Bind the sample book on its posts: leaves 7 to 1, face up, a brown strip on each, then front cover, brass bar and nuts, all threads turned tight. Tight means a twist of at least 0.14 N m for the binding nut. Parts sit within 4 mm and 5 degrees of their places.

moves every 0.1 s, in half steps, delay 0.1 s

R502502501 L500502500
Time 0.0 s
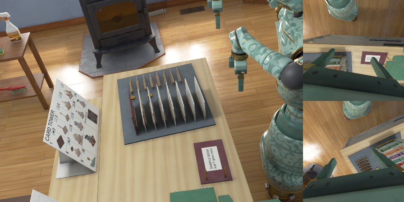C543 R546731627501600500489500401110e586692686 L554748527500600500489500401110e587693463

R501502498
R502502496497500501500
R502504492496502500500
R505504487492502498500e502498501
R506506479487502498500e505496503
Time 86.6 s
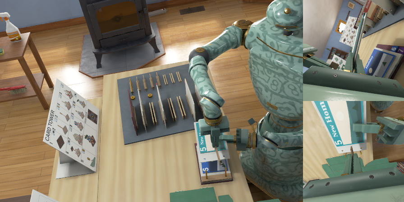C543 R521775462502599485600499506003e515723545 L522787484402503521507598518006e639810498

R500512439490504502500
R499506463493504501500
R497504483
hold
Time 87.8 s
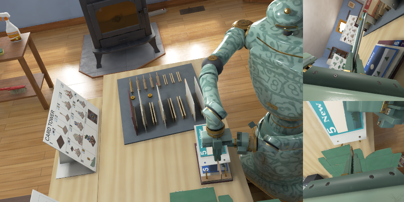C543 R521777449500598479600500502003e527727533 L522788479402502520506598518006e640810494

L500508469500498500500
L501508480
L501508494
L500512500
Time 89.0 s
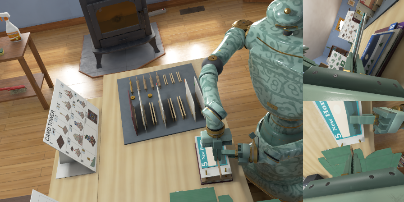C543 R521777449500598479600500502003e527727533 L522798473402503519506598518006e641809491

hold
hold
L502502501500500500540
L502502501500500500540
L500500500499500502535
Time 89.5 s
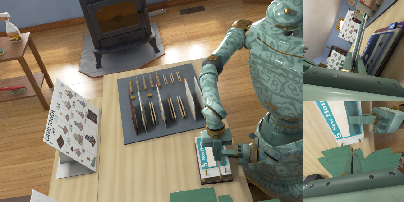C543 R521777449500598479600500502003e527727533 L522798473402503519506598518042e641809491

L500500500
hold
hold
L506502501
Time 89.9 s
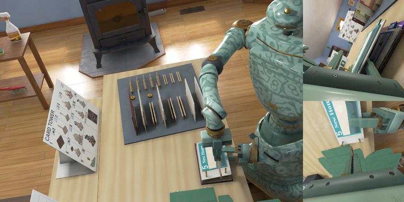C543 R521777449500598479600500502003e527727533 L522798473402502519506598518062e641809491

L514500498
L527502496e522506505
L544506493
L554508491
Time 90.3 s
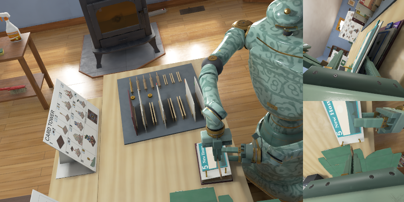C543 R521777449500598479600500502003e527727533 L526799472402502519506598518062e644810491

L554504491500500500500
R500502504497502501500 L539484493
R498504508494508499500 L516454495497502501500
R491504518486518497500 L494444495487508504482
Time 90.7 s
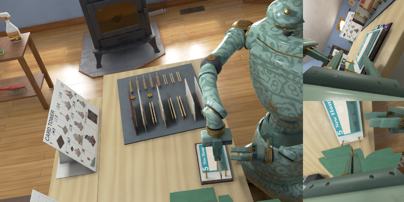C543 R521777450500597477600501501003e526727534 L536796470402502519506598518062e654810490

R487506529479528498500e427486568 L479452494474516507500e466488447
R484506539472536497500e425480581 L467462490465520507500
R484506544469540495500 L462468487460524509500
R484508544469542495500 L460472486456526511500
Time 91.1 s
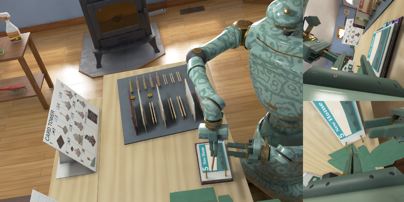C543 R518778457493592461597497477003e512725547 L531785468405503531502600496044e648807479

R484508544471540496500 L460474486454526510500
R487506543471538496500 L461474484454524510500
R489504539471536496500 L463474485457526509500
R489504530477530497500 L463476485457524509500
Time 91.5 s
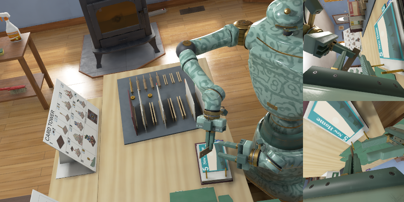C543 R514779466482581445586486451003e501723563 L522779465412509547489592463044e635799465

R492504521486520497500 L465478485460522509500
R496502512494510499500 L472484488468518506500
L481490493478512504500
L490494497487506503500
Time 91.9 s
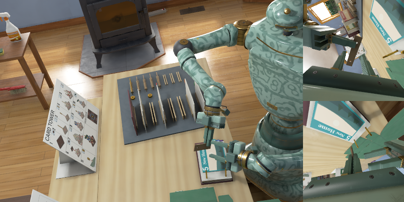C543 R513779470475576440579480442003e499725569 L514775461421519558476577441044e621788456

L496498498
hold
L502502501500500500500
hold
L496502503
L489502508497500501500
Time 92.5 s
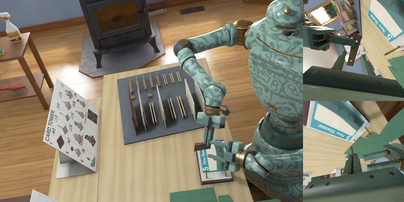C543 R513779470475576440579480442003e499725569 L513774461421520558475576440044e620788455

L479504514497502501500
L472508519499502502500
L472510519
L481506515
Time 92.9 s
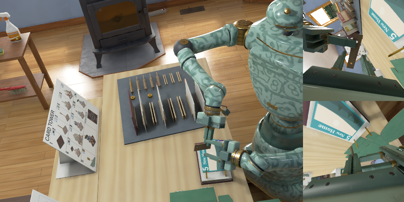C543 R513779470475576440579480442003e499725569 L509775464422520559473575440044e616787457

L491502509498500499500
hold
hold
L500502500500500500460
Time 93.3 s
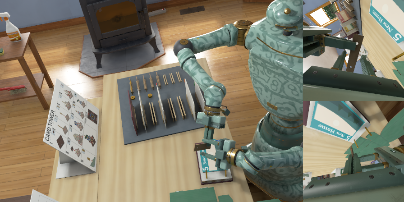C543 R513779470475576440579480442003e499725569 L506776466422520559473575439044e614787458

L500502500500500500460
L502500501499500502470
hold
L502502501500500500500
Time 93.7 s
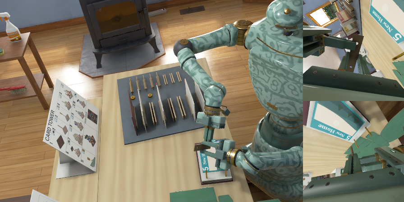C543 R513779470475576440579480442003e499725569 L506776466422520559473575439025e614787458

hold
hold
R500502500500500500519
hold
hold
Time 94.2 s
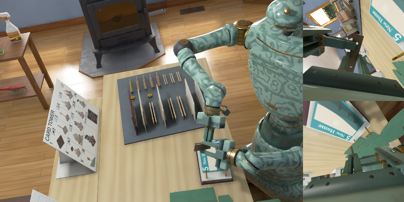C543 R513779470475576440579480442018e499725569 L506776466422520559473575439025e614787458

hold
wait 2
R503498504
R505488512
R508476524
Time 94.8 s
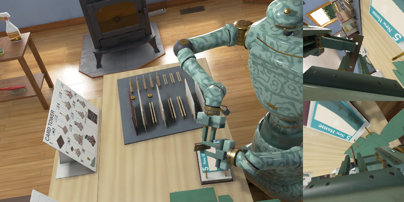C543 R513779470475576440579480442022e499725569 L506776466422520559473575439025e614787458

R511472539504496502500 L502500501498500499500
R510474555509490500500 L503502499497500496500
R507486575518482500500 L507506495490502488500
R504498598526472502500 L511508488482506477500
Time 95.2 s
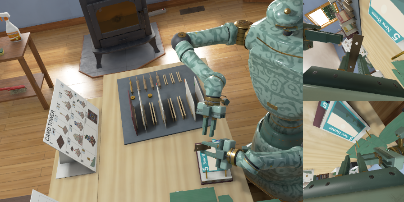C543 R515773480478579443582483445022e497720576 L507776466422523559475574438025e614786458

R502502611529466501500 L516512481476508468500e487452460
R503502618531464500506 L521514477470510462500
R502504620534464499500 L522516475466510460500
R501504622536464500500 L522516471465510459500
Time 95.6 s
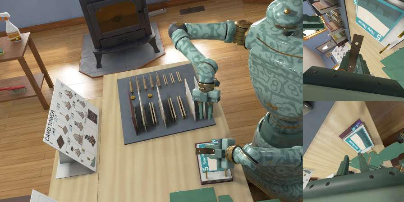C543 R515773508491591459595495468028e495716599 L511779460438556554490563423025e611773447

R500502623535464502500 L521516468465510459500
R501502622533464501500 L517518466464508461500
R501502622534464499500 L516520463463506463500
R500500619534466499500 L514520460462506465500
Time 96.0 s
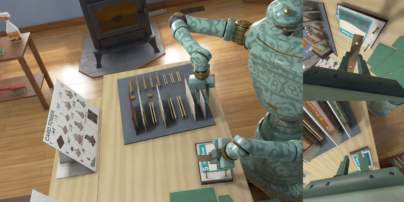C543 R515773531498597478600500491028e496715612 L514782454459582541499544410025e605761444

R498500605529470501500 L511520461462506465500
R498500584524474501500 L509520460462504465500
R498502557518482500500 L509524460464504468500
R500502531512492499500 L509526464467502472500
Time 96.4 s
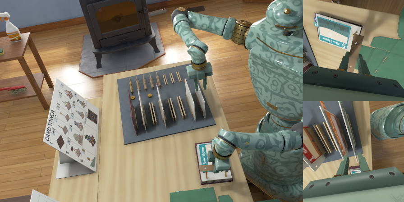C543 R514772552500600496599501513028e499716625 L517787444485598516503517401025e596750447

R502502514506496501500 L508528475477502479500
L505528485485502486500
L504522493
L501514498
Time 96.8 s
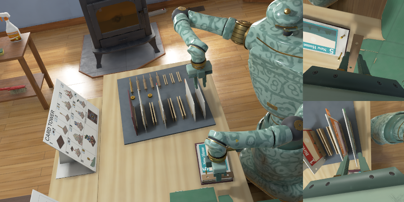C543 R514772555499600500599501516028e500716626 L518793439500600500503500400025e589746453

L502508501500500500500
hold
hold
hold
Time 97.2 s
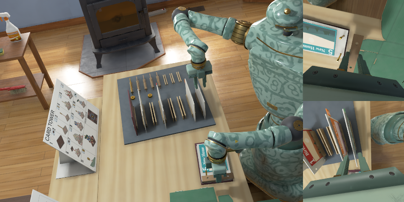C543 R514772555500600500599501516028e500716626 L518793439500600500503500400025e589746453

R500514504 L499504511
R499528511 L500506522
R498546521501502498500 L501508538
R497562528 L501508547
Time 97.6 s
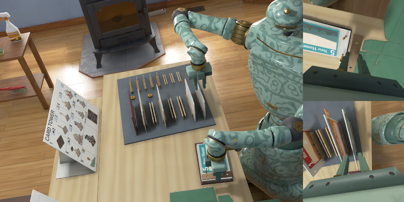C543 R514776557500600500599500515028e500717627 L518794442500600500503500400025e589747453

R499562529 L499508542
R499556524 L499508533
R499540515 L502508519
R500522509500500500472 L501510507
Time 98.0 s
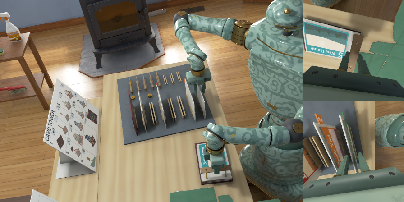C543 R513790562500600500599500515028e501726633 L518796451500600500503500400025e590751454

R502510505 L500514500
L500518500
L502520501
L502518501
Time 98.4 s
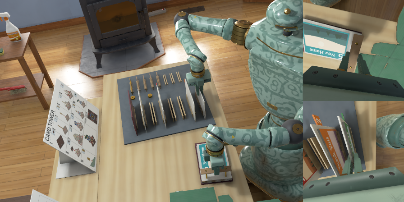C543 R513791563500600500599500515006e502726634 L518799451500600500503500400025e590752454

L500512500
L500506500
hold
hold
R502492501 L500510500
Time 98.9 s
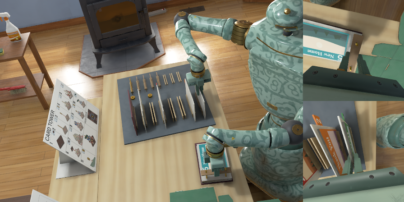C543 R513791563500600500599500515006e502726634 L518801451500600500503500400025e590753454

R502478501 L500520500
R502454501 L502530501
R502434501500500500500e507468504 L502536501e502508501
R503418499e508460502 L502530501e502516505
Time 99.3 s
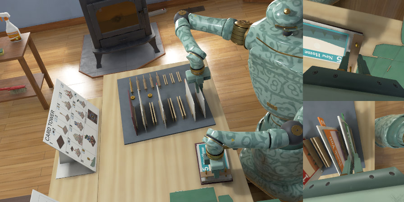C543 R513785563501600500599499515006e502725635 L518805451500600500503500400025e590755455

R501408498e507458499 L501516498499500502510
R500406496498498499500 L500508500500500500508
R499408488496496500500
R498416470487490500500
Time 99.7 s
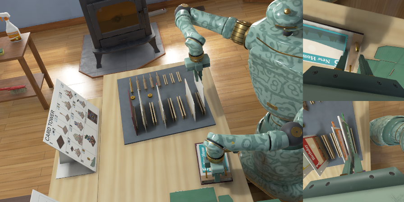C543 R513765563501600499599499516006e504716635 L518809451500600500503500400033e590757456

R498424447476484499500 L502498501
R499430428468476497500 L502482501
R498434416461472498500 L500462500
R499434410456470498500 L500440500
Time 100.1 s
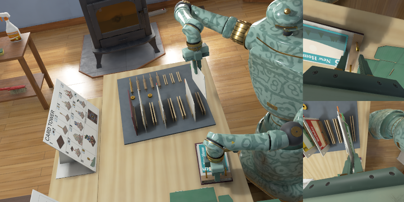C543 R513746549504598480595502530006e503710630 L518806451500600500503500400033e590755455

R499432410454470497500 L502426501499502502500
R500430408454470497500 L501434507502504510500
R502430409456470498500 L499448511508508520500
R501430406456470498500e486498457 L498456517510514532500
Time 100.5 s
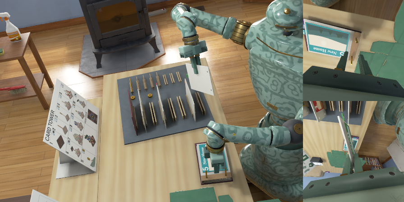C543 R513732532513588454588512547006e501710625 L518793452496600500501500400033e591751452

R501430406458472499500 L497460523513518540500
R502436416462476499500 L498458526515518546500
R502446429469480500500 L498456526514518548500
R500464451478486500500 L498456526514520548500
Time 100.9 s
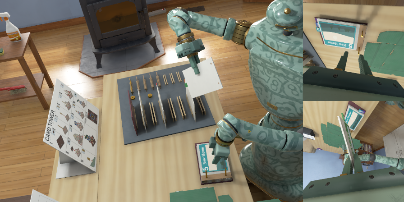C543 R513715510528569433575528560006e497710611 L517781457464592513486509401033e605759444

R501480471487492500500 L498456526514520548500
R502492487 L499454529514520548500
L499452529514520548500
L500452527514520548500
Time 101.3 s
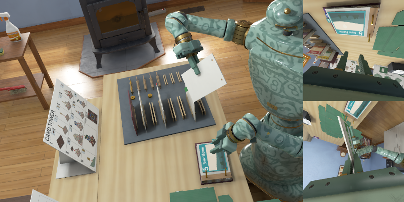C543 R513711504532563429572533562006e497711608 L516772462440575527470510405033e612767443

L502452526515520546500e519552523
L504450527515520546500
L504450527514520548503
L506448528515522546500
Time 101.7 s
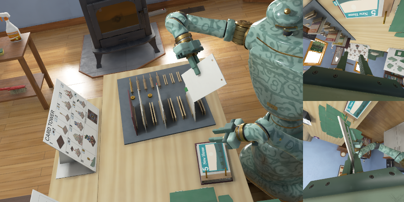C543 R513711504532563429572533561006e496711608 L517761468424547544453506412033e617778447

L506448528515522546500
L507448526515522546500
L510448525515522546500
L512448524515522546500
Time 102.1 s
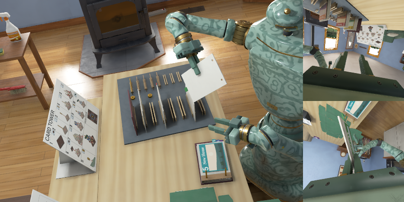C543 R513711504532563429572533561006e496711608 L518749473422514561438496421036e617785455

L512448524515522546500e467518548
L514448525517522547500
L514448525516522544500
L513452522515520541500
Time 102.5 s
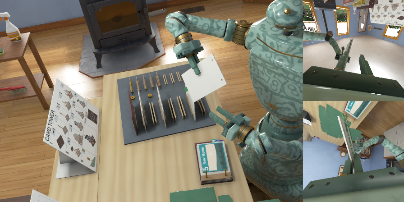C543 R513711504532563429572533561006e496711608 L521737478434480573430481431036e610789465

L513458518512518538500
L512474513507512526500
L505486507504506513500
hold
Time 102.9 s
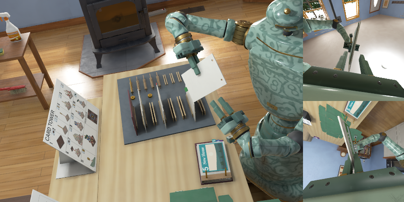C543 R513711504532563429572533561006e496711608 L523728482452458577428467438036e603788471

hold
L502502501
hold
L501500503
L495496511
L488490523
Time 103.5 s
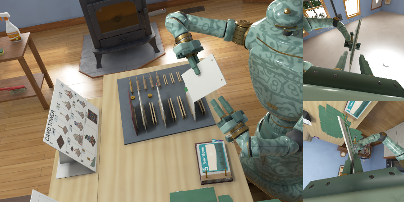C543 R513711504532563429572533561006e496711608 L523726483454456577429467438036e602788472

L477480540
L472474551
L473474549
L477478540502500501500
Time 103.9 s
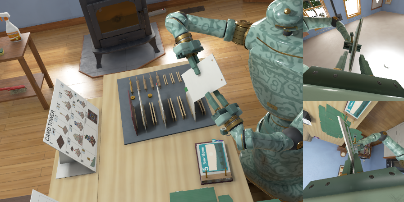C543 R513711504532563429572533561006e496711608 L518722492454456577428467439036e596786476

L487488525
L495496513500500500500
hold
hold
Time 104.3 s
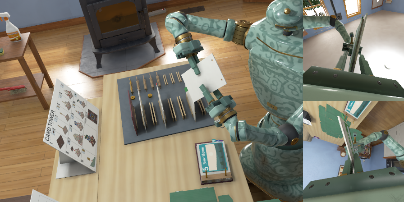C543 R513711504532563429572533561006e496711608 L515719497454456577428467439036e595785478

L500500500500500500464
hold
L502502501
hold
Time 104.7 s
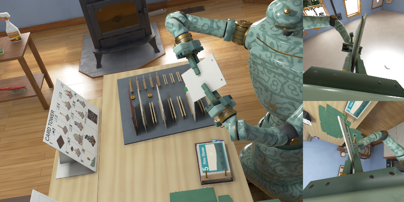C543 R513711504532563429572533561006e496711608 L515719497454456577428467439006e594784478

hold
hold
R500500500500500500518
hold
hold
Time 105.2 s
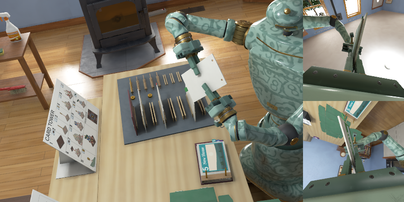C543 R513711504532563429572533562024e496711607 L515719497454456577428467439006e594785478

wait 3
R499496506
R494486517
R487476534
R480468548
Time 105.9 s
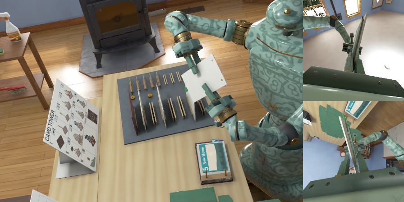C543 R512709506532563429572533562024e497710609 L515719497454456577428467439006e594785478

R474480559504504500500 L502504501503500499500
R467510564513508502500 L503510499508502493500
R461540572520512501500e512504551 L503520495514502485500
R455562580524518501500 L505532491523500478500
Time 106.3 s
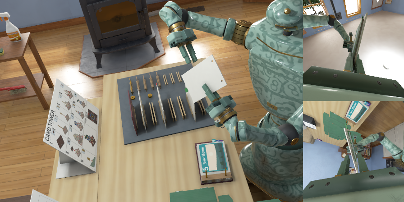C543 R505707520528567432574530560024e499710620 L515720496453454576427472438006e596787479

R450570589526520502500 L506540488531502471500
R449572591529518501500 L506546488537502467500
R450572589529518501500 L505550485538502465500
R452572590528520503500 L507552486538502465500e542538528
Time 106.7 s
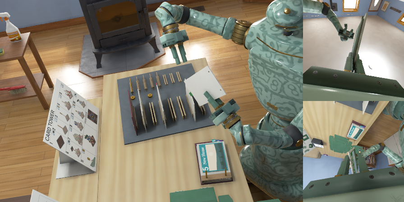C543 R495720537520578441581520555024e502714629 L516728494444450566424501435006e603794483

R452570590528520503500 L506552488536502465500
R451570592529518501500 L506552488536502465500
R450570589529518501500 L505552485536502465500
R449572591529520504500 L505554485537502463500
